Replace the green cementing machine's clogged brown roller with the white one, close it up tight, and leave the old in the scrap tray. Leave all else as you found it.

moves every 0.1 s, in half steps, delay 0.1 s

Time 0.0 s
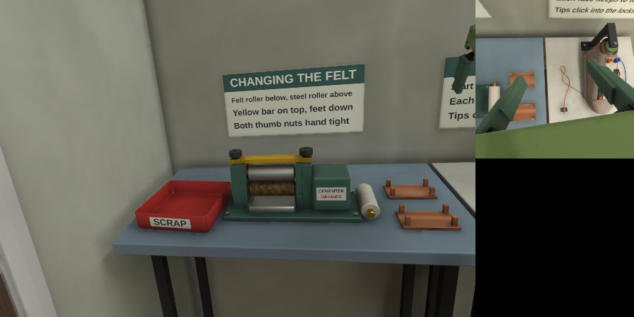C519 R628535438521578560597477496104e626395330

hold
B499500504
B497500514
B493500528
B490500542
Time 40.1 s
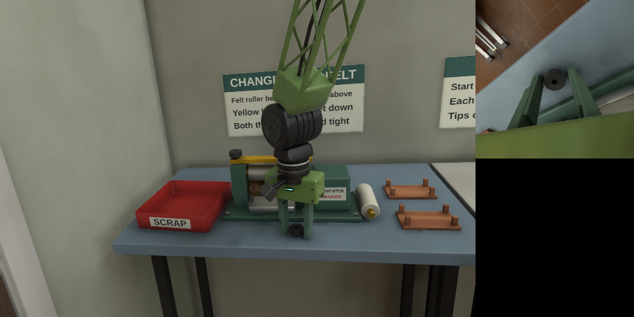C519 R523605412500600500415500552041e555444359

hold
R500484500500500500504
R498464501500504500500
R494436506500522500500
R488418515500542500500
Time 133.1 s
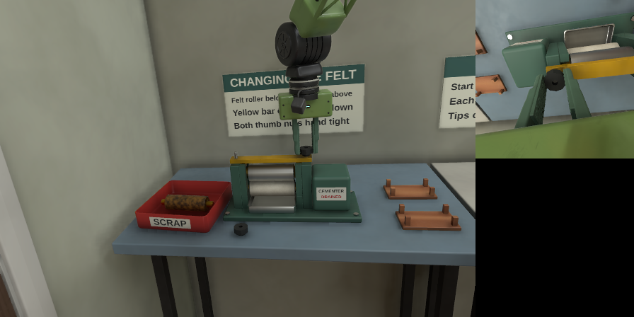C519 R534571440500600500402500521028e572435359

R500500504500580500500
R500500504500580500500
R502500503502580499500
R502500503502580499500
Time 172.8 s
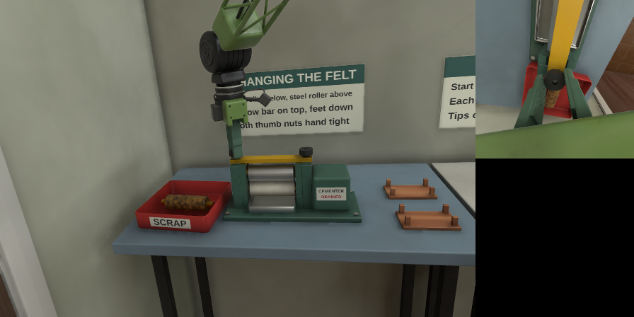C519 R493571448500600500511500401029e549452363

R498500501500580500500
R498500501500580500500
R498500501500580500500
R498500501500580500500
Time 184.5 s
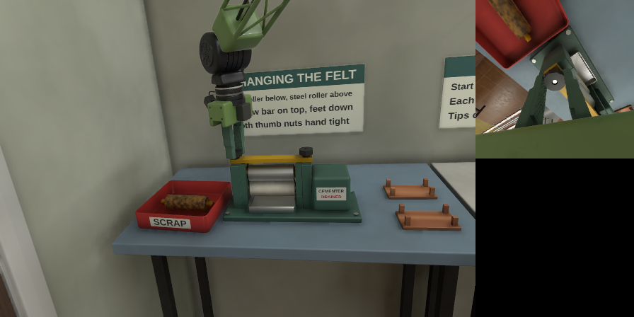C519 R493571448500600500552500585028e548453363

hold
hold
R500500500500508500500
R500500500500518500500
R500500500500528500500
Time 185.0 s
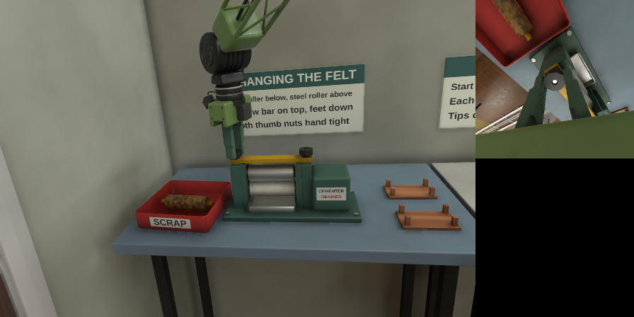C519 R493571448500600500554500584028e548453363

R500500500500530500500
R500500500500520500500
hold
hold
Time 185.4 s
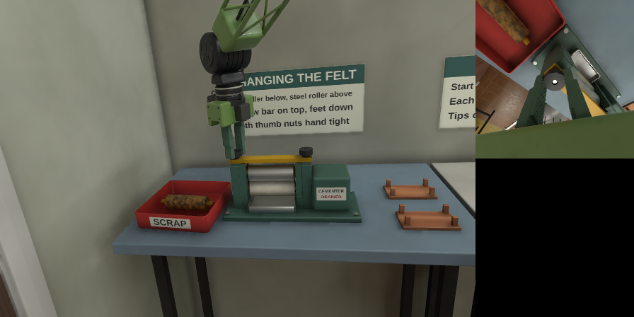C519 R493571448500600500565500576028e548453363

R500500500500506500515
hold
hold
hold
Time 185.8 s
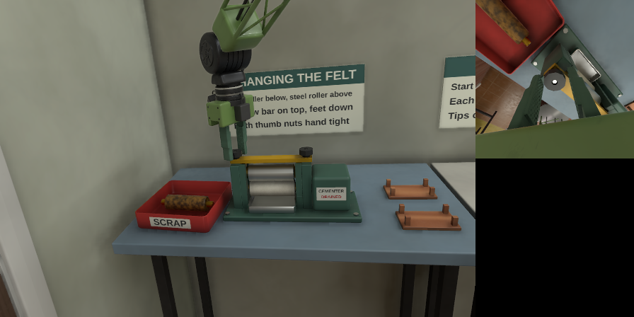C519 R493571448500600500566500575043e548453363

hold
hold
R500500500500466500500
R500500500500432500500
R500500500500420500500
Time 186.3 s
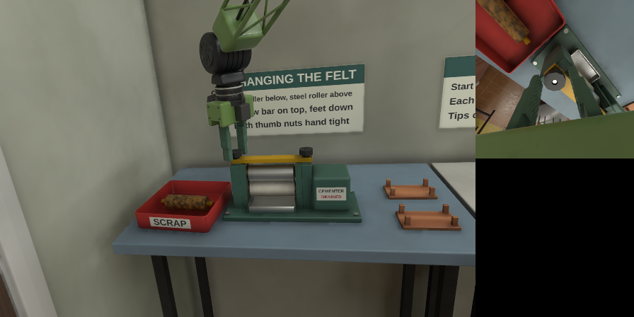C519 R493571448500600500553500585043e548453363

R500500500500418500500
R500500500500418500500
R500500500500420500500
R500500500500420500500
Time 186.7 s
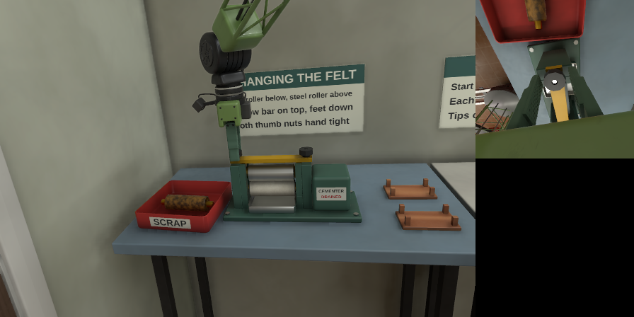C519 R493571448500600500493500600043e548453363

R500498500500418500500
R500498500500418500500
R500500500500420500500
R500502500500420500500
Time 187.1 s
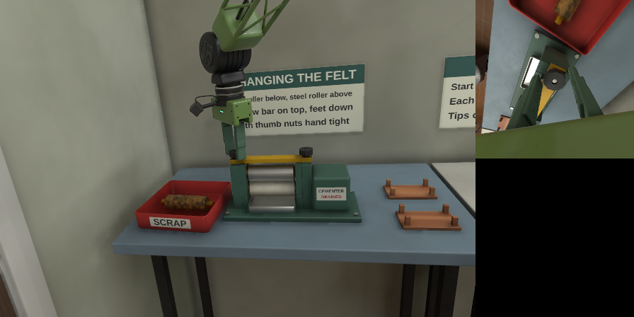C519 R493571448500600500437500578043e548453363

R500500500500418500500
R500500500500418500500
R500500500500418500500
R500500500500420500500
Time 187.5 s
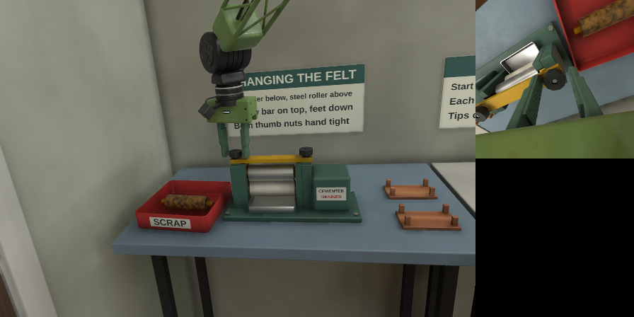C519 R493571448500600500404500526043e548453363

R500500500500420500500
R500500500500428500468
R500500500500454500500
R500500500500480500500
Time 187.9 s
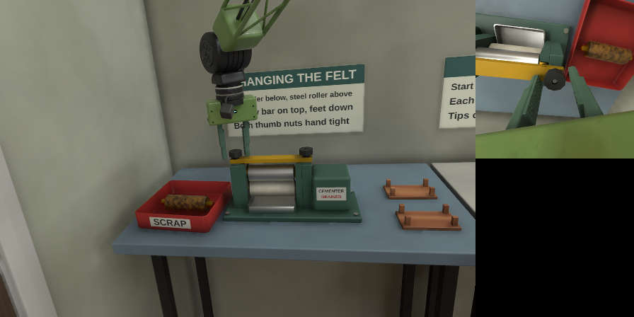C519 R493571448500600500404500472040e549453363

hold
hold
hold
hold
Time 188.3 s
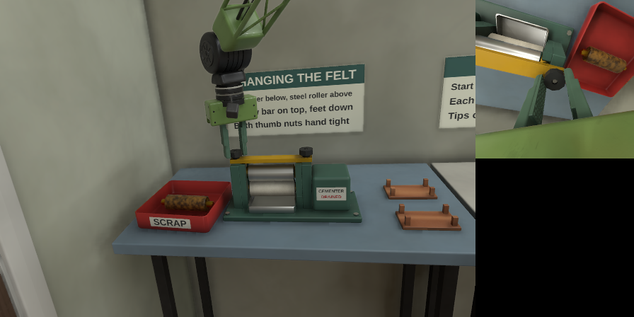C519 R493571448500600500405500467030e549453363

R500500500500520500500
R500500500500540500500
R500500500500550500500
R500500500500550500500
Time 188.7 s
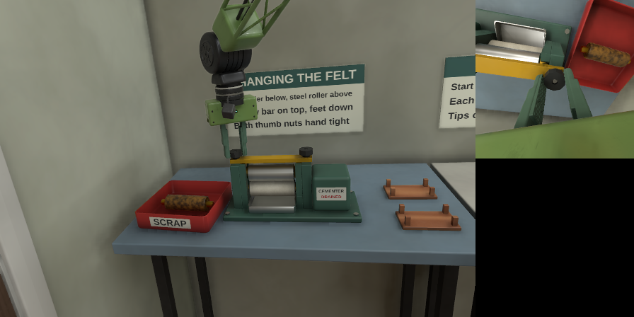C519 R493571448500600500401500486029e548453363

R500500500500552500500
R500500500500490500500
R500500500500470500500
hold
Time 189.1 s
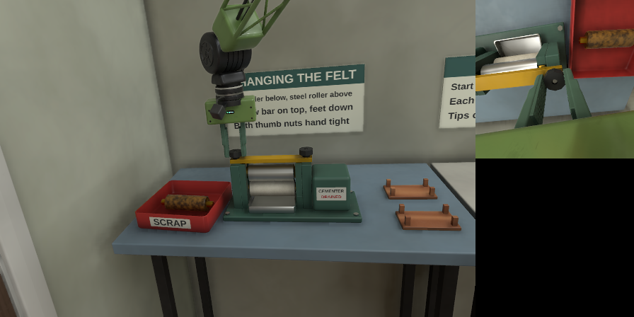C519 R493571448500600500400500497029e548453363

hold
hold
R500500500500514500500
R500500500500534500500
R500500500500546500500
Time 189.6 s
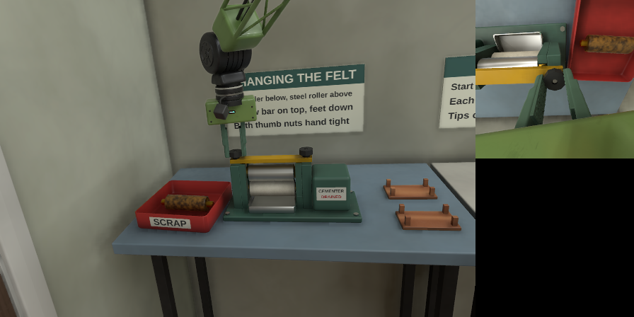C519 R493571448500600500400500502029e548453363

R500500500500550500500
R500500500500550500500
R500500500500546500500
R500500500500530500500
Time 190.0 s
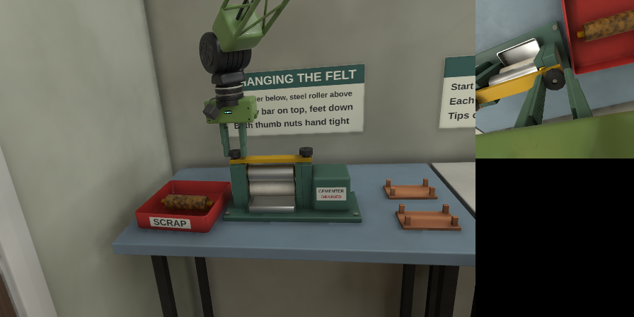C519 R493571448500600500406500534031e548453363

hold
hold
R500500500500504500513
hold
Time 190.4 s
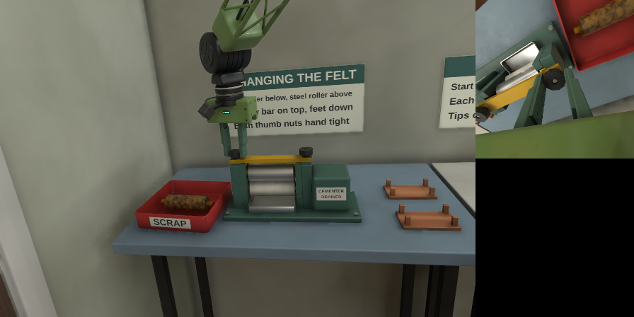C519 R493571448500600500409500542030e548453363

hold
hold
hold
hold
R500490500
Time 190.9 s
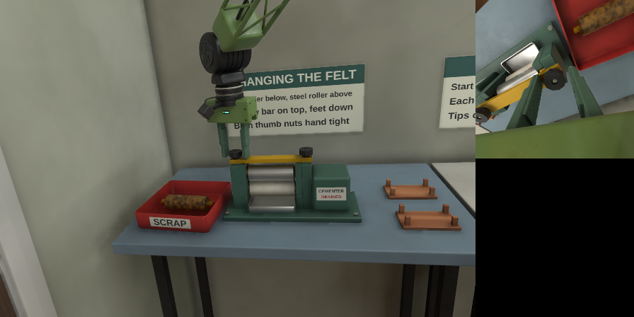C519 R493571448500600500410500543044e548453363

R499476498500500500526
R503456493
R509442488
R520436471
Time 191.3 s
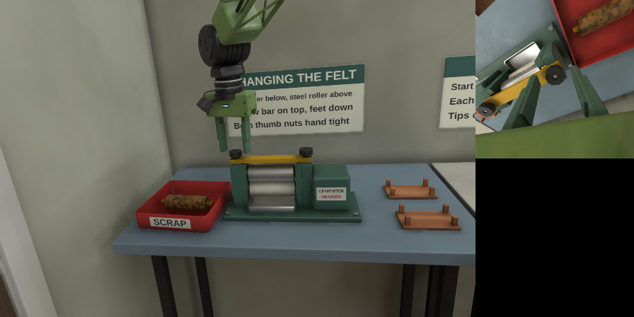C519 R494565447500600500410500543064e550448360

R527438457
R532446449
R533458451
R526472463
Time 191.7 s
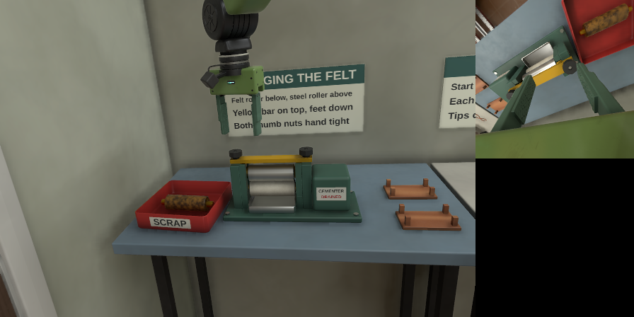C519 R500552438500600501410500543070e557435350

R514484477
R505494490
hold
hold
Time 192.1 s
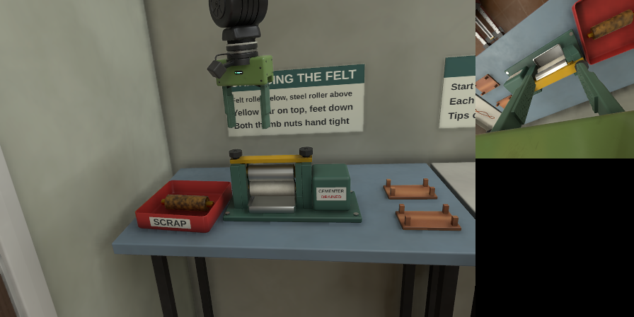C519 R503549433500600501410500543070e558431347

hold
hold
hold
hold
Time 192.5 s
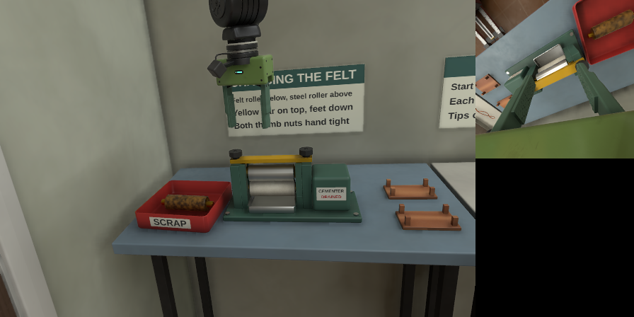C519 R503549434500600500410500543070e558432348

hold
hold
hold
hold
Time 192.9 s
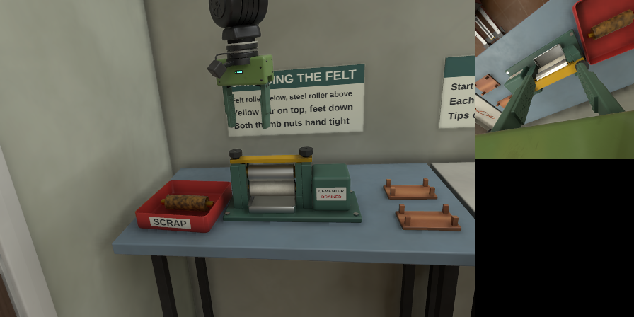C519 R503549434500600500410500543070e558432348

hold
hold
hold
hold
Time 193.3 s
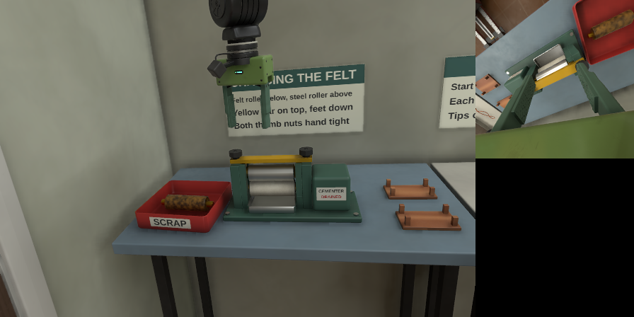C519 R503549434500600500410500543070e558432348

done
